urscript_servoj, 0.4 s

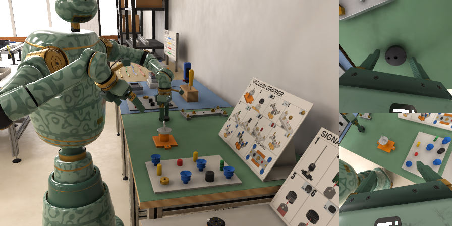R joints 18 75 6 136 126 -87 -169, 381 -252 240, 31 57 -76, 87 -49 0, 110. L joints 68 64 -82 121 -140 98 26, 382 283 20, -1 0 -100, -4 -100 0, 82. Torso joints 323. Base. Camera 726 -1227 555, -19 93 -32, 98 21 0
servoj([0.3181, 1.3046, 0.0970, 2.3685, 2.1997, -1.5109, -2.9410]) # right
rq_move(0) # right
servoj([1.1819, 1.1121, -1.4242, 2.1157, -2.4498, 1.7088, 0.4483]) # left
rq_move(65) # left
set_torso([0.323])
set_base([0.000, 0.000, 0.0000])

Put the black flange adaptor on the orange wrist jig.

servoj([1.1700, 1.1091, -1.4271, 2.1102, -2.4568, 1.6942, 0.4544]) # left
set_base([0.000, 0.000, -0.0006])
